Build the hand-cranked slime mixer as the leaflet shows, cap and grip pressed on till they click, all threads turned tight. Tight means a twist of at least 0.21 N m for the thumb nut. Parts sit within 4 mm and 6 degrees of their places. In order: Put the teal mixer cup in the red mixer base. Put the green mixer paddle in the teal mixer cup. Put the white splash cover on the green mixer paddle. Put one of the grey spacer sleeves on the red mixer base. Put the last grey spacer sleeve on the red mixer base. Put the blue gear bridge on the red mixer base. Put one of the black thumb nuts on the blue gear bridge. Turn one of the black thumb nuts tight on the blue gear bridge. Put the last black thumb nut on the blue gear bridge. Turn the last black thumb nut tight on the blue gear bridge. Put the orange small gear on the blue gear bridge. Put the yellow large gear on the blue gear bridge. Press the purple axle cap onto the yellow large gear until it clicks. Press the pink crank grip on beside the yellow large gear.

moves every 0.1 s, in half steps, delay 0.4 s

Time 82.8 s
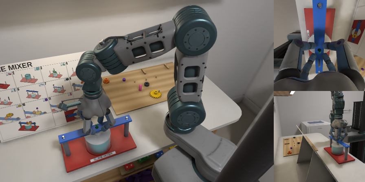C541 R478646371500600500535500594036t500472656i527500656m500527656r472500656e543549369

hold
R500496500
R500494500
R501500498
R501506498
R500510500
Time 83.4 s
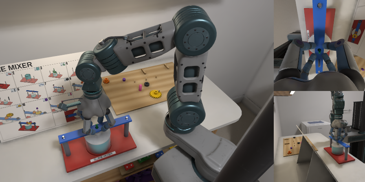C541 R478646371500600500535500594036t500472656i527500656m500527656r472500656e543549369

R500500500
hold
hold
hold
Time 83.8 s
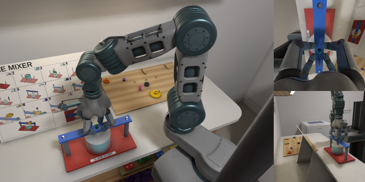C541 R478646370500600500535500594036t500472656i527500656m500527656r472500656e543549369

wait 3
R500498500
R499496502
R499498502
R499504502
R500510500
R500500500
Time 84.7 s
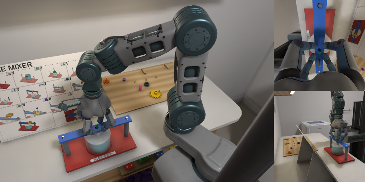C541 R478646370500600500535500594036t500472656i527500656m500527656r472500656e543549369

hold
hold
hold
hold
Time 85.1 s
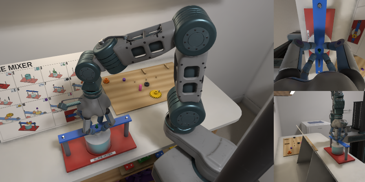C541 R478645371500600500535500594036t500472656i527500656m500527656r472500656e542549369

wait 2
R499500502
hold
R497502501
R498504499
hold
R498502496
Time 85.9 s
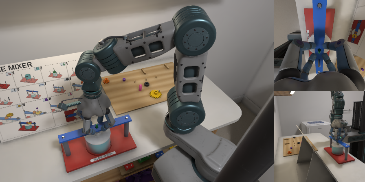C541 R478646371500600500535500594036t500472656i527500656m500527656r472500656e542549369

hold
R499500497
R499502497
R501502498
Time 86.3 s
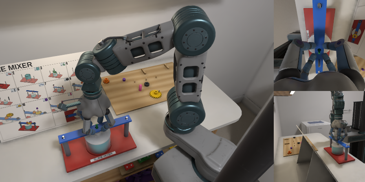C541 R478646371500600500536500593036t500472656i527500656m500527656r472500656e542549369

hold
R502502501
hold
R501502503
R501502503
R499502502
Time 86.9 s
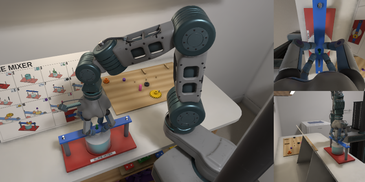C541 R478647370500600500535500594036t500472656i527500656m500527656r472500656e542549369

R499502502
R497502501
R498502499
R501504498
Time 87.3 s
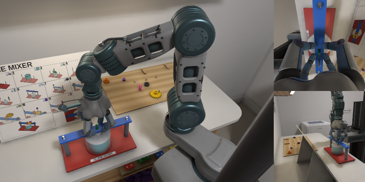C541 R478647371500600500535500594036t500472656i527500656m500527656r472500656e542549369

hold
hold
R500500500
hold
hold
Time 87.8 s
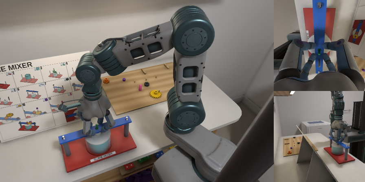C541 R478648371500600500536500593036t500472656i527500656m500527656r472500656e542549369

hold
Ri473500485
Rt500512495i480500490m500480490r521500490
Rt500498500i498500498m500498498r503500498
Rt500486501i514500501m500514501r487500501
Rt500483502i518500502m500518502r483500502
Rt500486502i517500502m500517502r483500502
Rt500494501i508500501m500508501r492500501
Rt500499500
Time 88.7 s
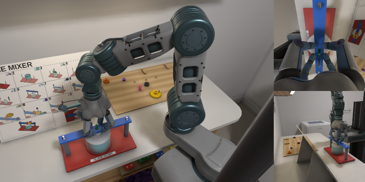C541 R478648371500600500535500594036t500472656i527500656m500527656r472500656e542549369

hold
R500490500
R500480500
R501464498
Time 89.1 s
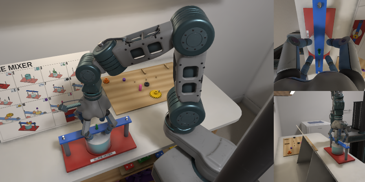C541 R478648371500600500535500594070t500455658i545500657m500544657r455500657e542549369

R500450500t500504500i497500500m500496500r504500500
R507444514500492500500t500512500i488500500m500488500r512500500
R519448534500482500500t500512500m500488500r512500500
R534462561500466500500t500511500i488500500m500488500r512500500
R545480584501452498500t500505500i495500500m500495500r505500500
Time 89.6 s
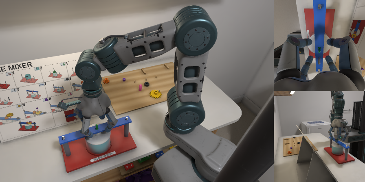C541 R478643371500600500535500594070t500456657i545500657m500544657r455500657e544549369

R552498596501444498500t500504500i495500500m500496500r505500500
R554510597500444500500t500503499i496500499m500495499r505500499
R555516598500444500500t500501500i498500500m500498500r502500500
R555520598501444498500i499500500
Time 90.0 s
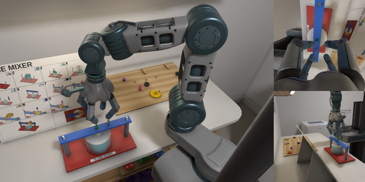C541 R481633377499600500522500597045t500468658i533500657m500532658r467500658e551548371

R554522597501444498500
R552524596500444500500
R552526596500444500500
R552528596502444501500
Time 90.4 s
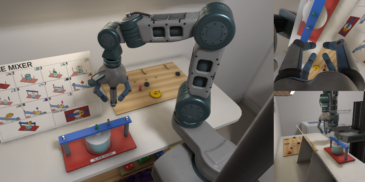C541 R493634398499600500482500598036t500473657i528500657m500527657r473500657e559548377

R553530594502444501500
R553530594503444499500
R553532594501444498500
R550536595500446500500
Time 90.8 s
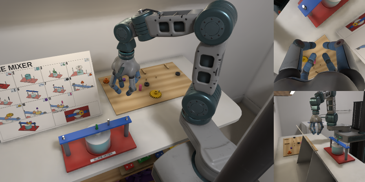C541 R504639418500600499444501583037t500472658i528500657m500528657r472500657e562549384

R551540593502446501500
R551542591502446501500
R547546586502450501500
R543554581503452499500
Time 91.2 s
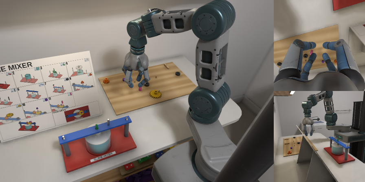C541 R515646438500600499416501554037t500472658i528500657m500528657r472500657e563551394

R536556566503462499500
R524556547502472501500
R513546528502484501500
R505534510
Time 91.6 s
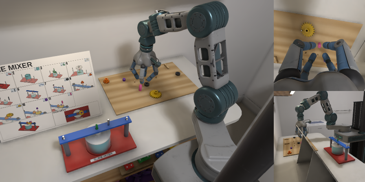C541 R526655457500600499402500519037t500472658i528500657m500528657r472500657e564556406

R500518500
hold
hold
hold
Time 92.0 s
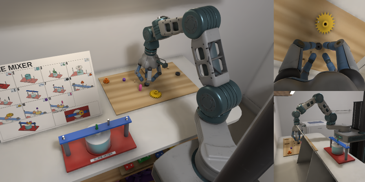C541 R531666468500600499400500497037t500472658i528500657m500528657r472500657e563563416

hold
R500512500
R500524500
R500526500
R500520500
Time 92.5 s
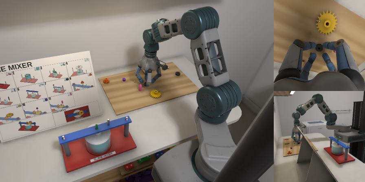C541 R532668468500600500400500497037t500472658i528500657m500528657r472500657e563564417

hold
hold
hold
Rt500505500i496500500m500495500r505500500
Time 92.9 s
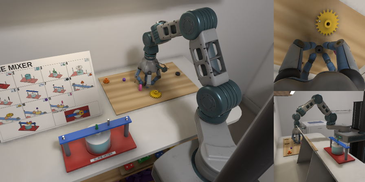C541 R531672468500600500400500497037t500472658i528500657m500528657r472500657e562565418

hold
Rt500505500i496500500m500495500r505500500
Rt500505500i496500500m500495500r505500500
Ri496500500
Rt500503498i496500498m500495498r504500498
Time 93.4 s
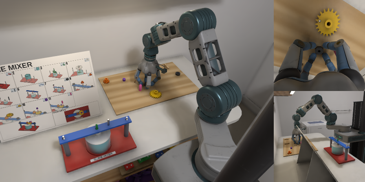C541 R531673468500600500400500497035t500473658i527500657m500527657r473500658e562565419

Rt500509495i487500494m500485493r514500493
Rt500514493i481500490m500479488r521500489
Rt500510495i486500493m500483491r515500492
Rt500508496i489500495m500486493r512500494
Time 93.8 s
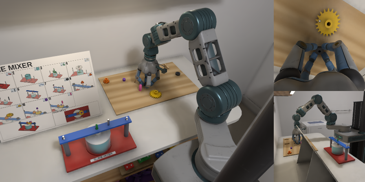C541 R531673468500600500400500497025t500478658i523500657m500522658r478500658e562565419

Rr513500494
Rt500509496i488500494
Ri487500494m500485492r514500493
R500496500t500510496m500484492r515500493
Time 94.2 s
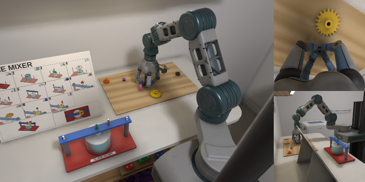C541 R531673468500600500400500497022t500479657i521500656m500521657r480500657e562565419

R499480497500498500500
R495460492500494500500
R480440475500482500500
R466430454500468500500
R453434436500454500500
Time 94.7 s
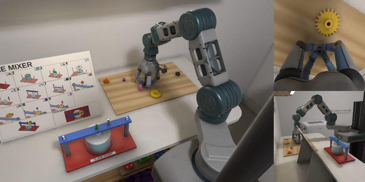C541 R531673468500600500400500497022t500479657i521500656m500521657r480500657e562565419

R447444427500446500500t500511494i485500492m500482490r517500491
R442454421498442499500t500512494i483500491m500480489r519500490
R439460417498440499500t500513494i482500491m500479489
R438464416500438500500t500514494i480500490m500478488r521500489
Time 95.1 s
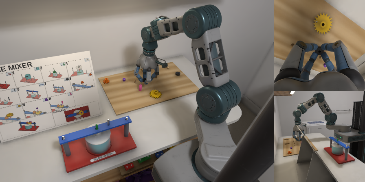C541 R528662463500600500401500484022t500479657i521500656m500521657r480500657e563560412

R438466416500438500500t500514493i480500489m500477487r522500488
R439470415498438499500
R437474413498436499500i481500490m500478488r521500489
R437476413498436499500
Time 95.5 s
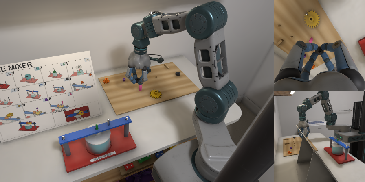C541 R516652447500600500416500445022t500480656i521500656m500521657r480500657e562555401

R436476415500436500500
R436476415500436500500
R435478412500436500500
R435480412498438499500
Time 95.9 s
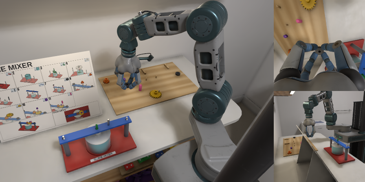C541 R503645429500600500449500414022t500480656i521500656m500520657r480500657e559552393

R435482412498438499500
R435482412499436502500
R435482412499434502500
R435486412500436500500
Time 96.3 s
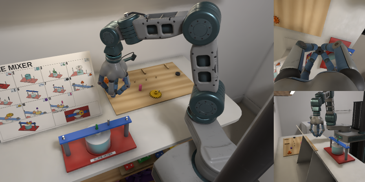C541 R489640411500600501494501400022t500480656i521500656m500521657r480500657e554552387

R435488412500436500500
R435490412500436500500
R437494413500436500500e443522470
R437502413500436500500
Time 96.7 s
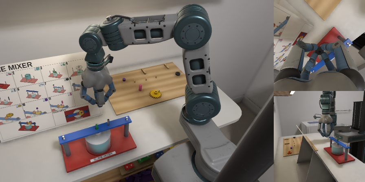C541 R476636392500600500540500408022t500480656i521500656m500521657r480500657e545553382

R441510418499440502500
R451522432499452502500
R464532453499464502500
R480532475500480500500
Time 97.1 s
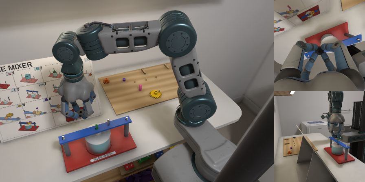C541 R462634374500600501577500437022t500480656i521500656m500521657r480500657e533556375

R492526490
R498514499499500502500t500511495i484500492m500481490r518500491
R502504501t500508496i488500494m499484492r514500493
hold
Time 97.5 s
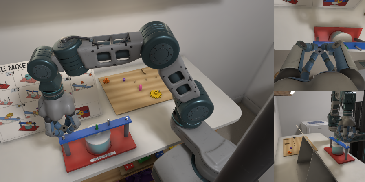C541 R452638359500600501595500469022t500480656i521500656m500521657r480500657e522560369

Rt500509496
Ri487500494r515500492
Rt500510496i486500493m499483491r516500492
hold
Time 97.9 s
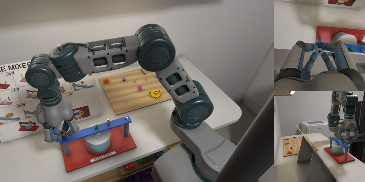C541 R450642358500600500596500472022t500480657i521500656m500521657r480500657e520562368

hold
R500502500
R500504500
R500506500
R502508501t500509496i487500494m499484492r515500493
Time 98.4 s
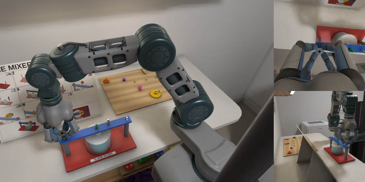C541 R450642358500600500596500472022t500479657i521500656m500521657r480500657e520561368

R502510501
R500512500
R500512500
R500510500
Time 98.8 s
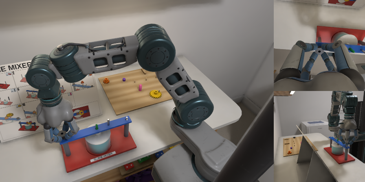C541 R450643358500600500596500472022t500479657i521500656m500521657r480500657e520562368

R500506500
Rt500510496m499483491r515500492
Rt500511495i484500493m499481490r518500491
Rt500512494i482500491m499479488r520500489
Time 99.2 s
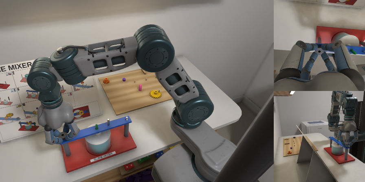C541 R450645358500600500596500472022t500479657i521500656m500521657r480500657e520562368

Rt500513494i481500491m499478488
R500502500500506500500
R500502500500544500500i481500490r520500489
R500502500500586500500
R500504500500608500500
R500504500500612500500
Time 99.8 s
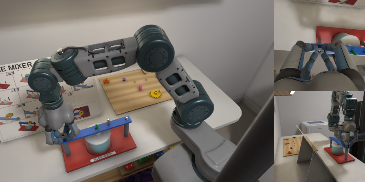C541 R451646358500600500596500471022t500480657i521500656m500520657r480500657e520562368

R500502500500612500500
R500502500500612500500
R500504500500612500500
R500504500500612500500
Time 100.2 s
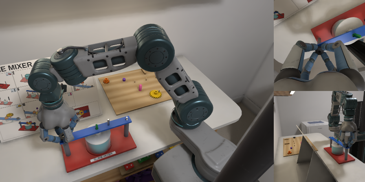C541 R450646358500600500563500422022t500480657i521500656m500520657r480500657e520562368

R501502498498612499500
R501502498498612499500
R499504497500610500500
R499504497500612500500
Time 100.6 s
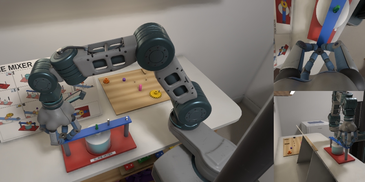C541 R450646359500600500487500401022t500480657i521500656m500520657r480500657e519561367

R499502497500612500500e497504501
R498502499500612500500
R499504497500612500500
R498504499498612499500
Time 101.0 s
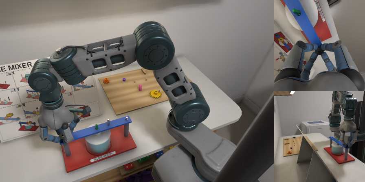C541 R450646359500600500420500440022t500479657i521500656m500520657r480500657e519559367

R498502499498610499500
R498504499500610500500
R499504497502612501500
R499502497499612502500
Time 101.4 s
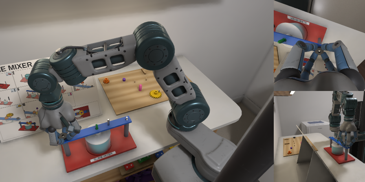C541 R451646359500600501402500517022t500480657i521500656m500520657r480500657e519559367

R498502499499612502500
R498504499500612500500
R498504499500612500500
R498502499500610500500
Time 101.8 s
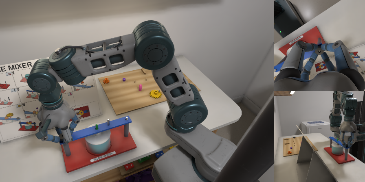C541 R451646359500600501444500583022t500480657i521500656m500520657r480500657e519558366

R498502499500610500500
R498504499500612500500
R498504499500612500500
R498502499500604500500
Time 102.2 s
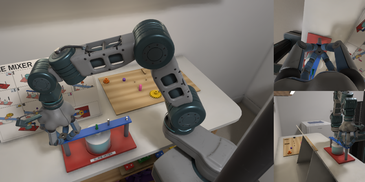C541 R451646358500600500521500598022t500480657i521500656m500520657r480500657e518557364

R498502499500568500500
hold
hold
hold
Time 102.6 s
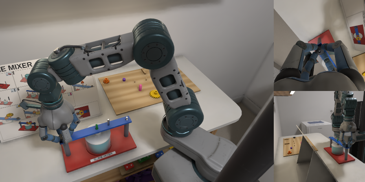C541 R451646358500600500585500553022t500480657i521500656m500520657r480500657e518556363

R500500500
hold
Ri482500491m499478487
hold
Rt500508496i489500495m499486493r513500494
Rt500501499i498500499m500498499r502500499
R498502499t500498500i502500500m500502500r498500500
Rt500496500i504500500m500504500r496500500
Rt500494500i505500500m500505500r494500500
Ri506500500m500506500r494500500
Rt500497501i503500501
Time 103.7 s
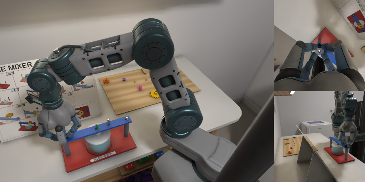C541 R451646358500600500594500535023t500479657i522500656m500521657r479500657e518556362

Rm500502501
hold
hold
R502498501500484500500
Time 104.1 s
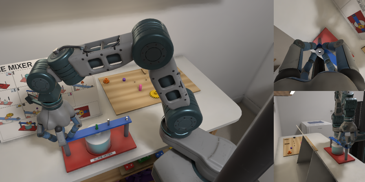C541 R450646358500600500594500535034t500473657i527500657m500527657r474500657e518556362

R502498501500444500500
R500498500500410500500r500500501
R500500500500396500500
R500498500500392500500
R502498501500392500500
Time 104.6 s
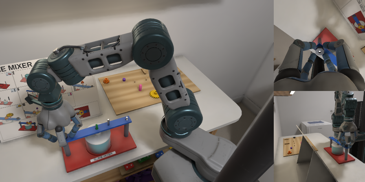C541 R450646358500600500592500539038t500472658i528500657m500529658r472500657e518556362

R500498500500392500500
R500498500499392502500
R499498502500392500500
R500500500500392500500
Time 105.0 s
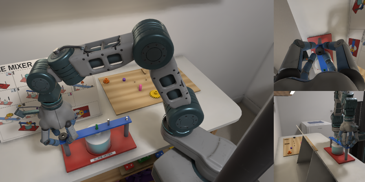C541 R450646358500600500544500590038t500472658i528500657m500529658r471500658e518556363

R500500500500392500500
R500498500500392500500
R502498501500394500500
R500500500500394500500
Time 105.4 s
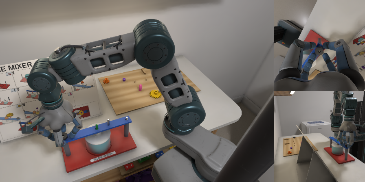C541 R450645358500600500468500595038t500472658i528500657m500529658r471500658e519557364

R500500500500392500500
R500500500501392498500
R500500500501392498500
R500500500500392500500
